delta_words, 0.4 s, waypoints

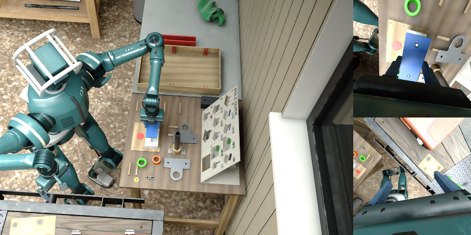R -399 1460 622, 0 100 0, -54 0 -84, 110. L -58 1747 1071, 0 100 0, 100 0 -5, 53. Base. Camera 1871, 3 84 54, 100 -4 0

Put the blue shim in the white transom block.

R right 0 L down 44 tipaway 0 close 12 B500500500
